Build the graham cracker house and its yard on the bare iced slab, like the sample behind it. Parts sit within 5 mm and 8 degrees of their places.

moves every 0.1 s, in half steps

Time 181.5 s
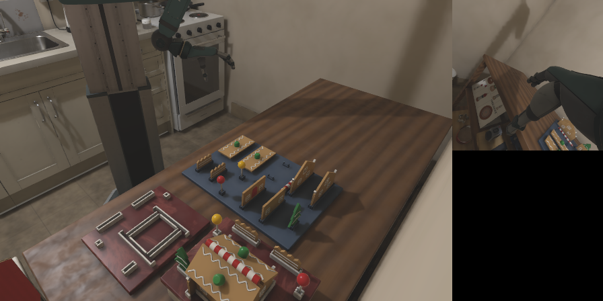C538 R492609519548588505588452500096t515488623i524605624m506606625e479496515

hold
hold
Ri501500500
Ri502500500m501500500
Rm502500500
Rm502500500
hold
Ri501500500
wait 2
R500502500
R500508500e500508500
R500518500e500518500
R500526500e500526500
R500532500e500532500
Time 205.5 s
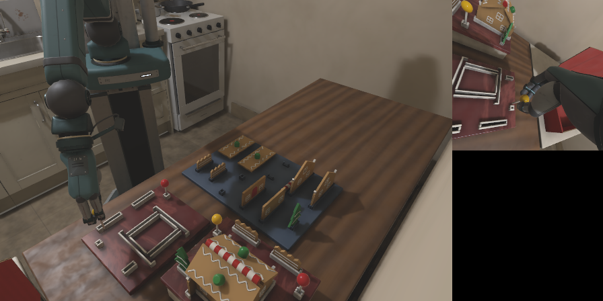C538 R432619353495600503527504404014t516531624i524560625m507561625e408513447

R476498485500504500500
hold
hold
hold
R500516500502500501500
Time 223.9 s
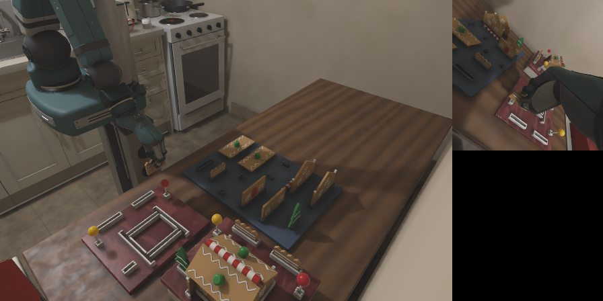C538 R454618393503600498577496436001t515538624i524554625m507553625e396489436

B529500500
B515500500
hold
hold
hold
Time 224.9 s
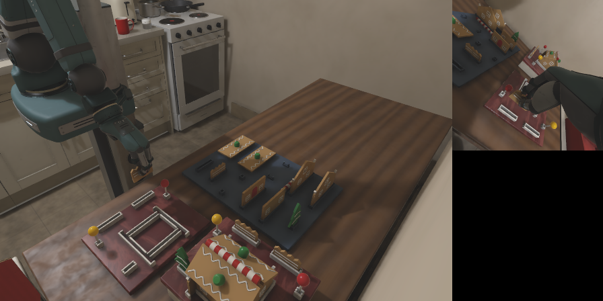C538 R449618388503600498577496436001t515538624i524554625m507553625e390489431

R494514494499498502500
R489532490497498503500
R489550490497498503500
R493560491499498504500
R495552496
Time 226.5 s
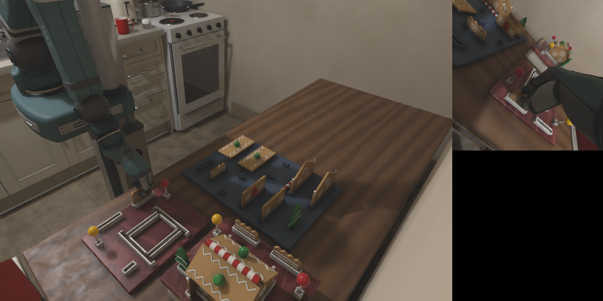C538 R446635386500600496578497437001t515538624i524554625m507553625e403499419

R500506500
hold
hold
hold
R500504500
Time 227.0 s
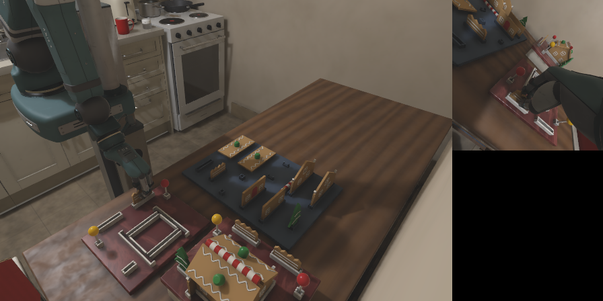C538 R447636386500600496578497437001t515538624i524554625m507553625e404500418

R500508500
R498508499501502498500
R498508499t501508498i499496499m499495498
Rt500503499i500499499m500498499
R500502500t500499500i500501500m500501500
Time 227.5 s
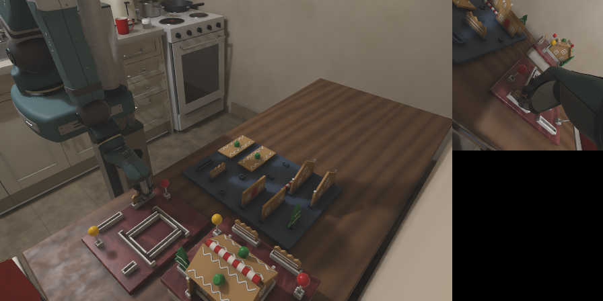C538 R446638385501600496577497437001t515537624i524554625m507554626e405501417

Rt500497500i500503500m500503500
Rt500495500i500505500m500505500
Rt500491500i500509500m500511499
Rt500495500m500509500
Rm500505500
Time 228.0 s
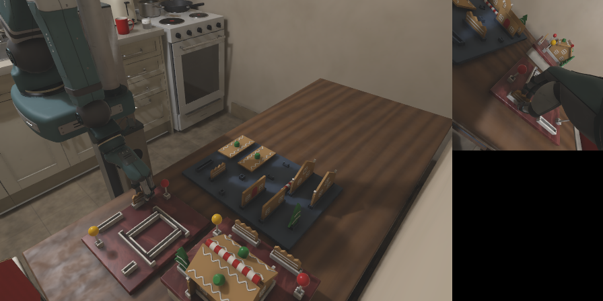C538 R446639385501600496577497437018t515529624i524562625m507563625e405501417

hold
hold
R500480500i499500500
R501456498t500498500i499502500m500502500
R507438492501502498500
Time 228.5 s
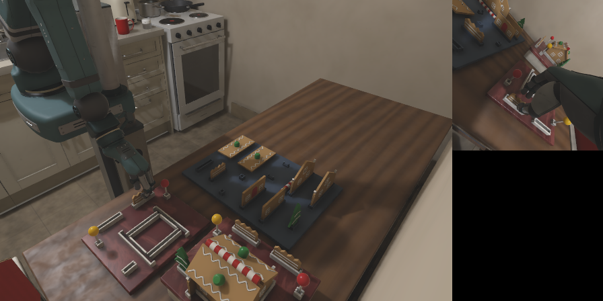C538 R447632385501600496577497437021t515529624i524565625m507565625e402498419

R516432480501504498500
R532450458501506498500
R544472441501506496500
R540488446499506497500
R528494463499504497500
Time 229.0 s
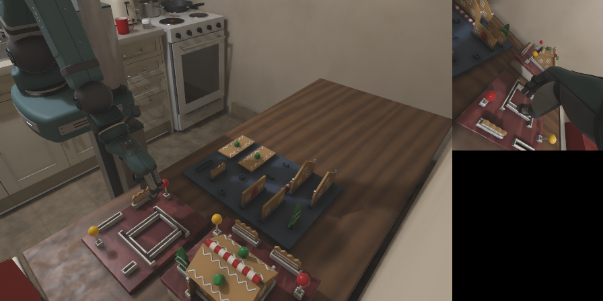C538 R455623374503600497574495433024t515528624i523566625m507566625e398495422

R512496483
R504498495
hold
hold
B499500500
B493500500
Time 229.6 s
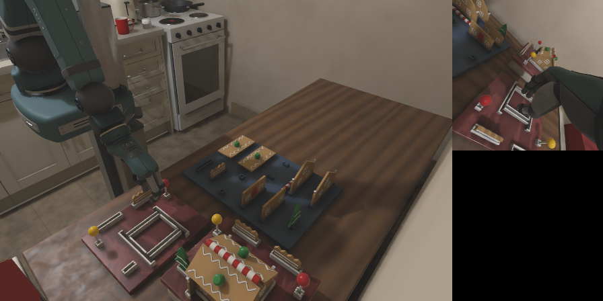C538 R457622372504600496573495432024t515528624i523566625m507566625e398495421

B481500500
B467500500
B455500500
B447500500
B442500500
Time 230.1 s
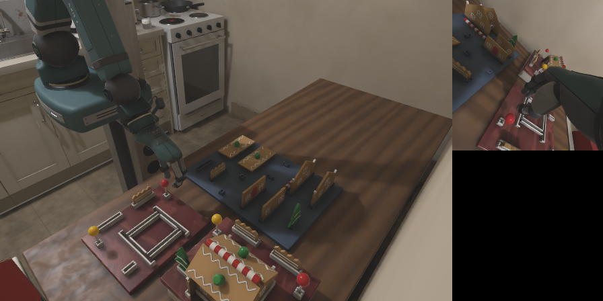C538 R468622384504600496573495432024t515528624i523566625m507566625e412495435

B440500500
B441500500
B445500500
B453500500
B464500500
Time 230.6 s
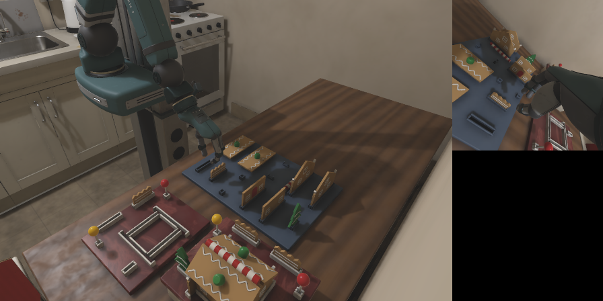C538 R490622407504600496573495432024t515528624i523566625m507566625e433495457

B476500500
hold
hold
hold
hold
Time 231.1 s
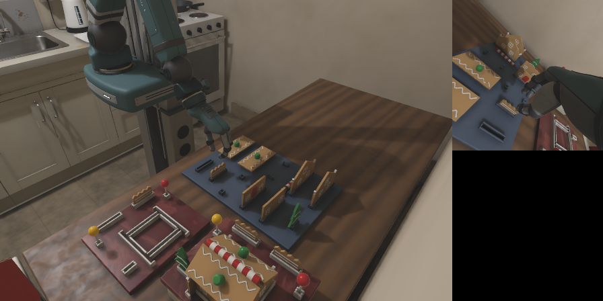C538 R495622413504600496573495432024t515528624i523566625m507566625e437495462

hold
hold
hold
hold
hold
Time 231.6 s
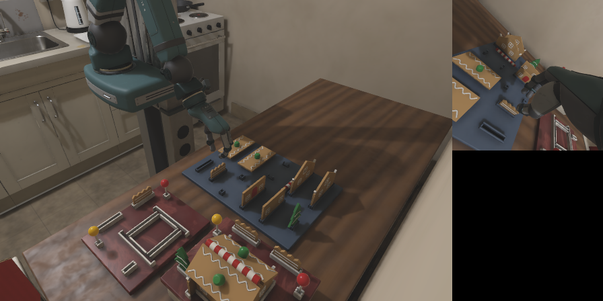C538 R496622413504600496573495432024t515528624i523566625m507566625e437495462

R500524500
R498548499
R498560499
R500558500
R500548500
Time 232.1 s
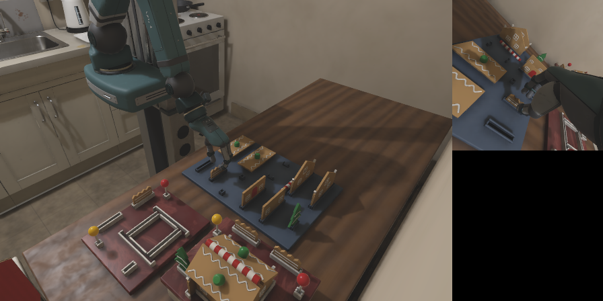C538 R496634413504600496573495432024t515528624i523566625m507566625e444502455

R500536500
R500520500
hold
hold
Rt500504500i500496500m500495500
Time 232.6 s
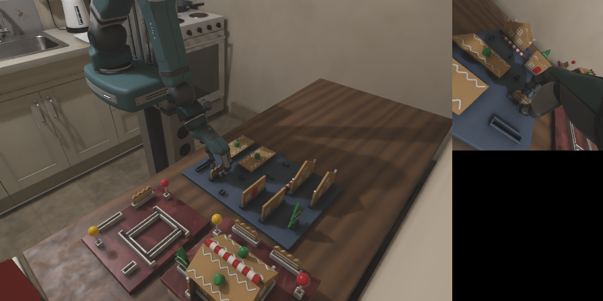C538 R496639413504600496573495432024t515528624i523566625m507566625e447506452

hold
Rt500504500i500496500m500495500
Rt500503500i500495500m500495500
Rt500503500m500495500
Rt500503500i500495500m500495500
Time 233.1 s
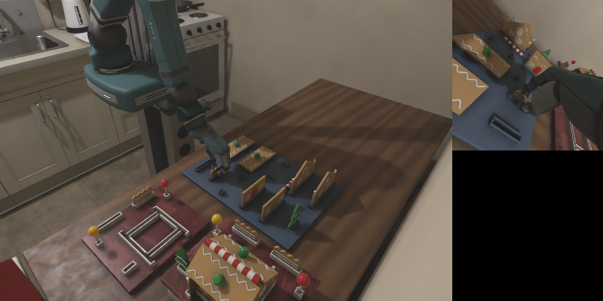C538 R496639413504600496573495432011t515533624i524560625m507559626e447506453

Rt500503500i500495500m500494500
Rt500503500i500495500m500494500
Rt500504500i500495500m499495500
Rt500499500i500496500m499499499
Rt500504499i500499499m499497498
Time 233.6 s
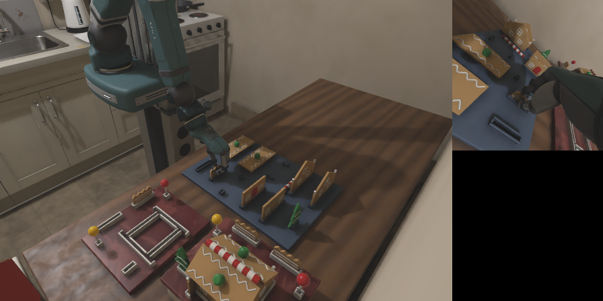C538 R496639413504600496573495432003t515535624i524554626m507553626e447506453

Rt501508497i499498498m500495497
Rt501512496i499497498m500494497
Ri499496498
Rm499493497
Ri499495498
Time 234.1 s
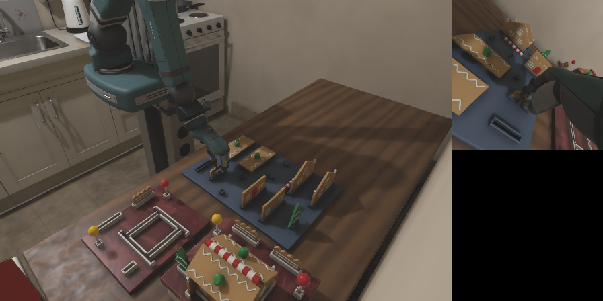C538 R496639413504600496573495432001t515537624i524553625m507553625e447506453

hold
R497498501i499496499
R497482501
R499466502
R493450513500498500500
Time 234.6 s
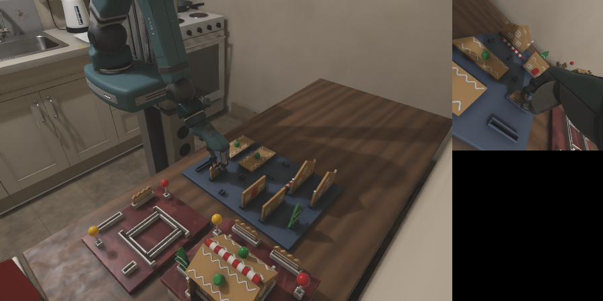C538 R495637413504600496573495432001t515537624i523553625m506553626e445503455

R484440526
R474438548500496500500
R468442561500494500500
R472454554502494501500
R480470539502496501500
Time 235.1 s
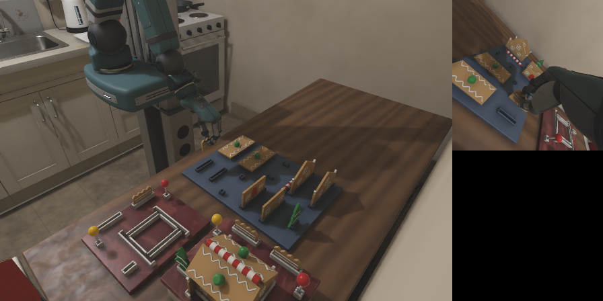C538 R489620425504600496576495435001t515537624i523553625m506552625e432491468

R491486520
hold
hold
hold
hold
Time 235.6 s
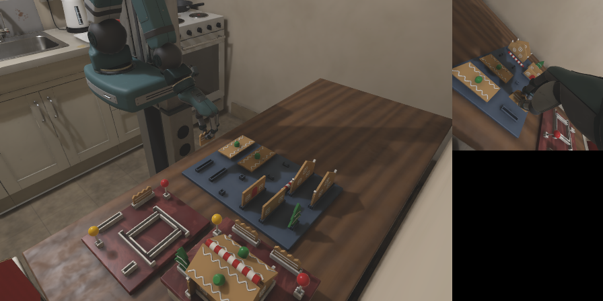C538 R488618427504600497577495436001t515537624i523553625m506552625e429489471

B506500500
B515500500
B526500500
B536500500
B544500499
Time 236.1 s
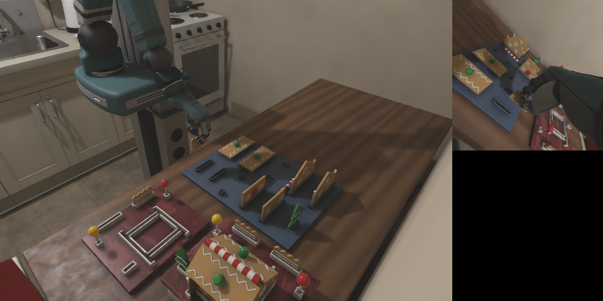C538 R482618421504600497577495436001t515537624i523553625m506552625e422489463

B551500499
B558500499
B563500500
B565500499
Rt499510497m500495497 B566500499
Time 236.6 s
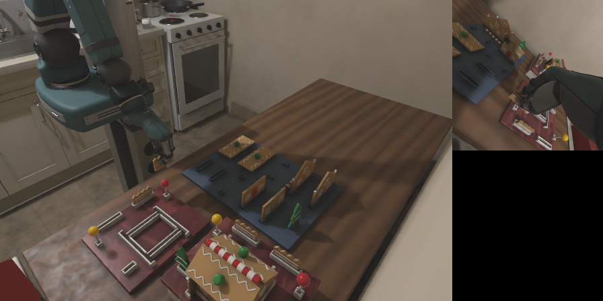C538 R461618399504600497577495436001t515537624i523553625m506552625e400489440

B565500499
B562500500
B558500500
B552500499
B545500499
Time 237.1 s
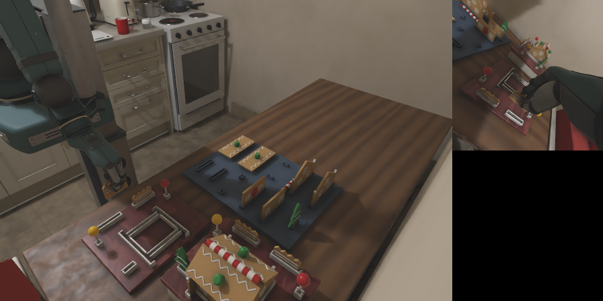C538 R437618374504600497576495436001t515537624i523553625m507553625e377489416

B536500500
B526500500
B516500500
hold
hold
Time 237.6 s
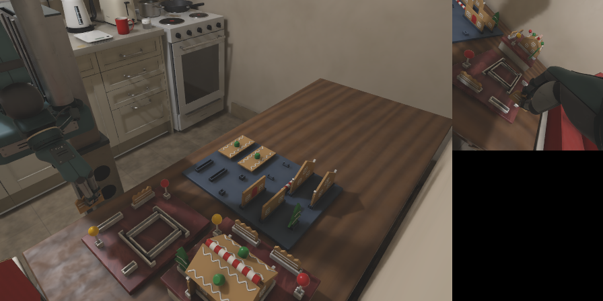C538 R426618363504600497576495436001t515537624i523553625m507553625e368489407

hold
hold
hold
hold
hold
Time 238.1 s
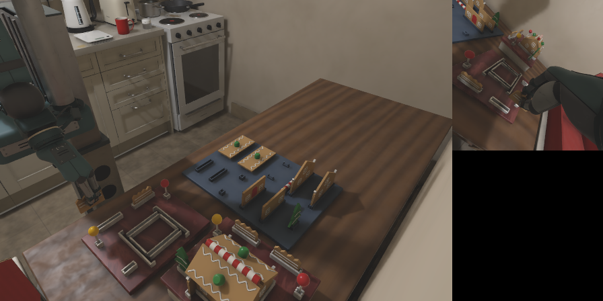C538 R426618363504600497576495436001t515537624i523553625m507553625e368489407

R510516508500498500500
R520532516502496501500
R522548516502494501500
R516558514
R508552507
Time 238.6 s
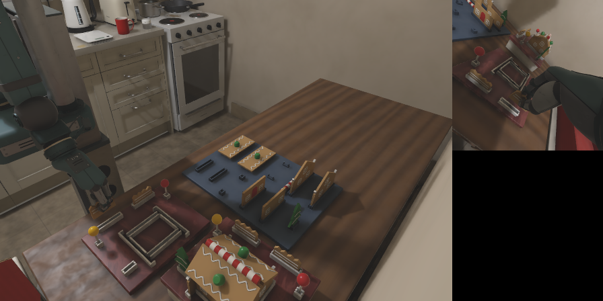C538 R430628366504600498579496438001t515537624i523553625m507553625e378495401

R501538503
R499520502
hold
hold
R500500500
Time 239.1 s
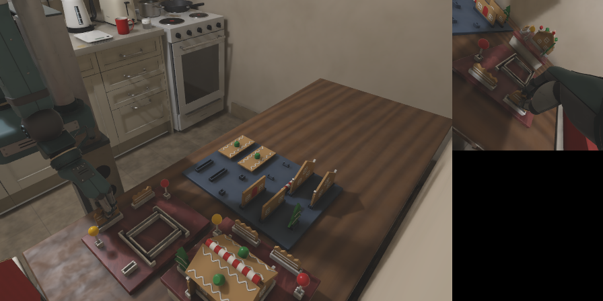C538 R431633366504600498579496438001t515537624i523553625m507553625e382498398

R500502500
R500506500
R500510500
R500512500
R499512502
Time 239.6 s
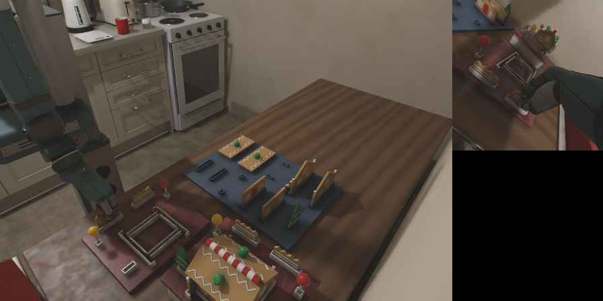C538 R431636366504600498579496438001t515537624i523553625m507553625e384500397

hold
hold
hold
R500504500498498499500
R500508500t501510497m499494497
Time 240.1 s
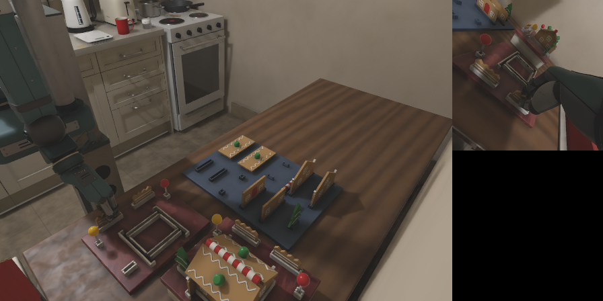C538 R431637366504600497579495439001t515537624i523553625m507553625e385501396

R500510500498498499500
R500508500497498501500t500507498i499497499m499495498
Rt500502499i500499499m500498499
Rt500499500i500501500m500501500
R500500500500500500500t500497500i500503500m500503500
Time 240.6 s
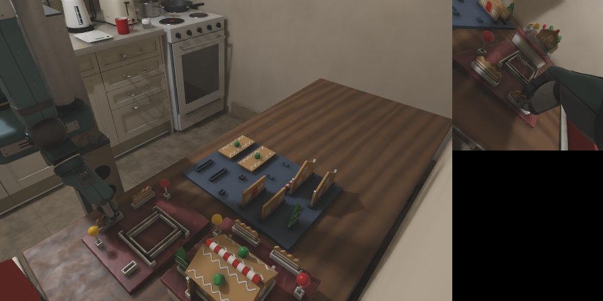C538 R431638366504600496580495440003t515535624i524554625m507554626e386502395

Rt500495500i500505500m500505500
Rt500491500i500509500m500512499
Rt500495500m500509500
Rt500498500
Rm499501500
hold
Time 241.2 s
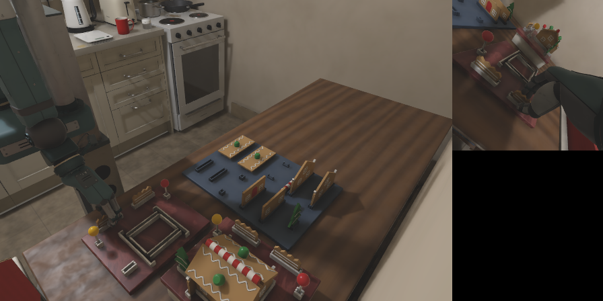C538 R431638366504600496580495440020t515529624i524564625m507564625e386502395

hold
R499478502
R500456500t500498500i500502500m500502500
R503436492
R507428479500504500500
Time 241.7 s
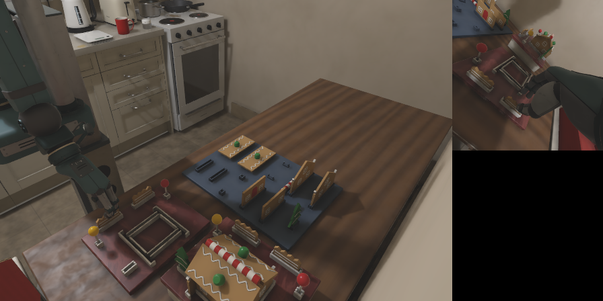C538 R431628365504600496580495440023t515528624i524565625m506566625e379496400

R518446449500508500500
R528474421500512500500
R532492409500512500500
R529498413500512500500
R521498433
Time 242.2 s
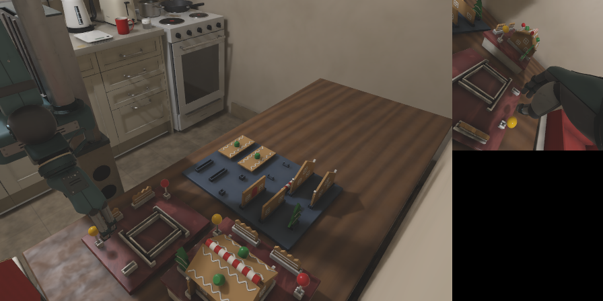C538 R439622344504600497573495432023t515527624i524566625m506566625e377497396

R514500454498504499500
R507500475
hold
hold
hold
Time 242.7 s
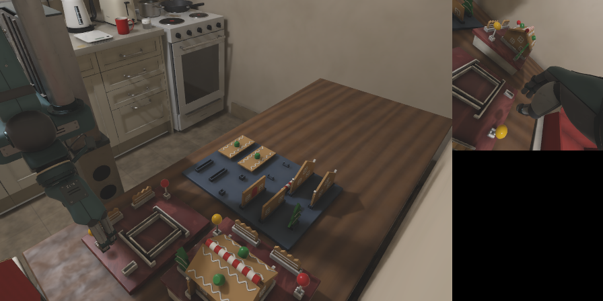C538 R440622340504600496572495431023t515527624i524566625m506566625e379499394

hold
B494500500
B485500500
R501500503500502500500 B474500501
B464500501
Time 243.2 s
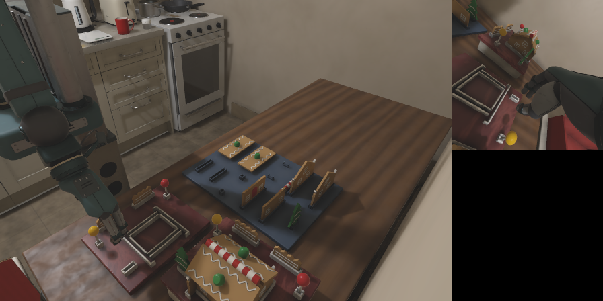C538 R446622346504600496572495431023t515527624i524566625m506566625e383499398

R499500502500500500500 B455500502
B448500502
B442500502
B437500502
B434500502
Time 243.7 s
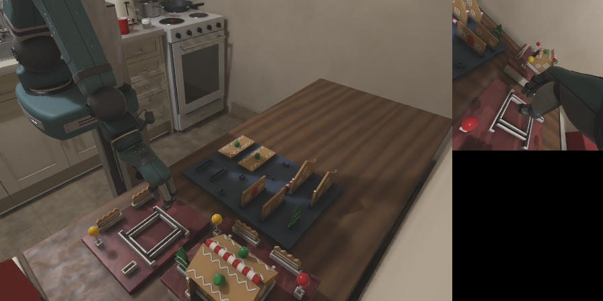C538 R465622366504600496572495431023t515527624i524566625m506566625e404499420

B434500502
B435500502
B438500502
B442500502
B448500502
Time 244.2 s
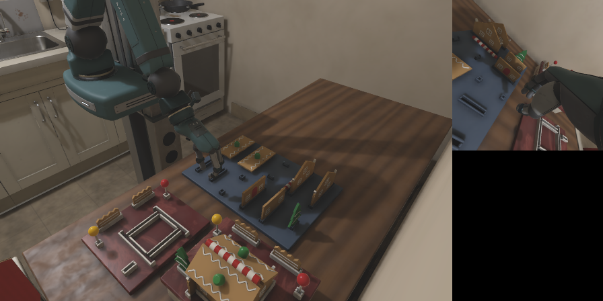C538 R492622395504600496573495432023t515527624i524566625m506566625e428499445

B456500501
R499500497 B465500501
B475500501
B485500501
hold
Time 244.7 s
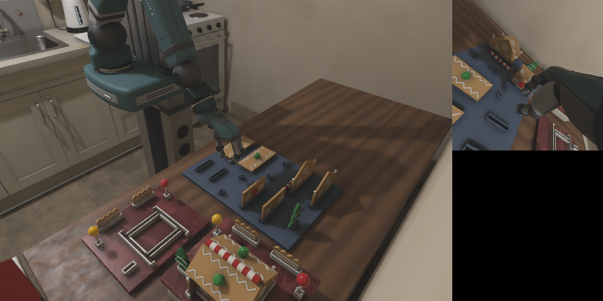C538 R503622406504600496573495432023t515527624i524566625m506566625e440499458

hold
hold
hold
hold
hold
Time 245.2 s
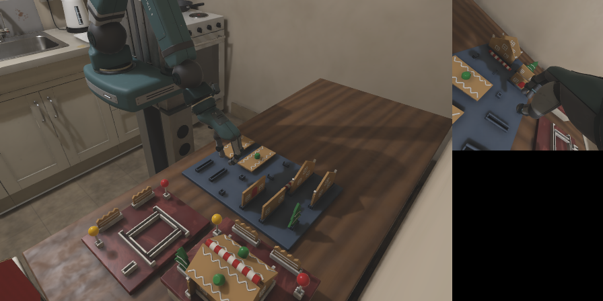C538 R502622406504600496573495432023t515527624i524566625m506566625e440499458

R513500488
R528502474
R544504458
R557504448501502498500
R559504447
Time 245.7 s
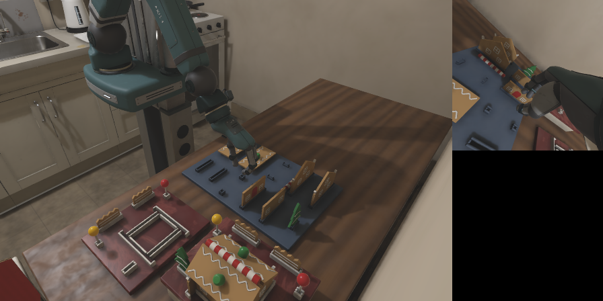C538 R513623396504600497572495431024t515527624i524566625m506566625e445504454

R553506453501502498500
R535512468
R516518484
R506512496
hold
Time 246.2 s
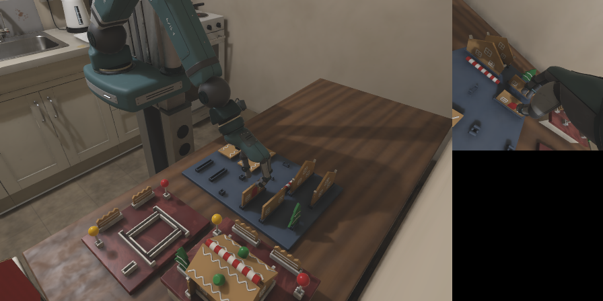C538 R520626390505600497572495431024t515527624i524566625m506566625e450511449

hold
hold
R500514500499498502500
R502530501497496503500
R502538501
R500534500
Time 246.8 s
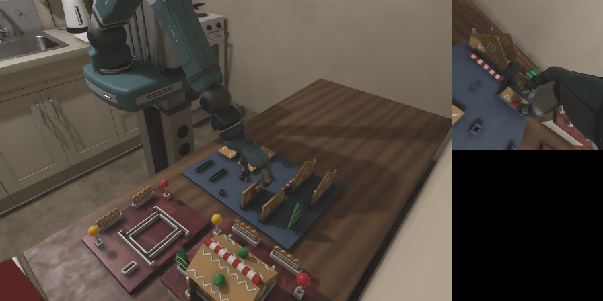C538 R520632390504600496573495432024t515527624i524566625m506566625e452514447

R497520501500500500500
hold
hold
R500500500t500504500i500496500m500496500
hold
